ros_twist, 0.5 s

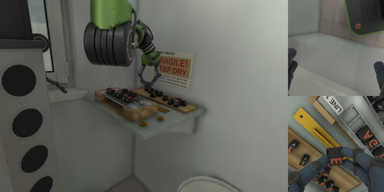R 413 -181 125, 10 10 -99, -46 89 4, 19, tips 0 -18 146, 12 18 147, -12 18 147. L 153 193 52, 32 -11 -94, -88 32 -34, 126, tips 0 75 145, 12 -74 147, -12 -74 147. Base. Camera -312 -472 309, 87 37 -31, 41 -91 4

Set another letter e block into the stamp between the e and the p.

right_twist: {linear: {x: -0.164, y: 0.123, z: -0.009}, angular: {x: 0.01, y: 0.00, z: 1.03}}
right_gripper: {position: 0.004}
right_thumb: {thumb_x: 0.000, thumb_y: 0.000, thumb_z: 0.000}
right_index: {index_x: 0.000, index_y: 0.000, index_z: 0.000}
right_middle: {middle_x: 0.000, middle_y: 0.000, middle_z: 0.000}
left_twist: {linear: {x: -0.001, y: 0.000, z: 0.000}, angular: {x: 0.00, y: 0.00, z: 0.00}}
left_gripper: {position: 0.126}
left_thumb: {thumb_x: 0.000, thumb_y: 0.000, thumb_z: 0.000}
left_index: {index_x: 0.000, index_y: 0.000, index_z: 0.000}
left_middle: {middle_x: 0.000, middle_y: 0.000, middle_z: 0.000}
cmd_vel: {linear: {x: 0.000, y: 0.000}, angular: {z: 0.000}}
